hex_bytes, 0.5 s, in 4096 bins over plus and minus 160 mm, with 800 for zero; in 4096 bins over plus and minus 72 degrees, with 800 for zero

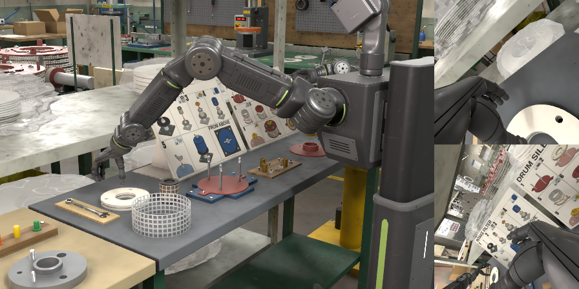R 244 306 1898, -69 -8 -72, -68 41 61, 81, tips 13 -10 103, 18 89 104, 3 90 105, -11 90 102, -24 88 86. L -308 554 1537, 0 100 0, 86 0 -50, 63, tips 13 -2 104, 17 -77 106, 3 -77 105, -10 -77 103, -24 -78 91. Base. Camera 614, 0 28 96, 100 -1 0

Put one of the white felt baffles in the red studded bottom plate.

8007FE7FC8008008000008008008008008008008008008008008008008008008007FE80599780080080039A800800800800800800800800800800800800800800800800800800
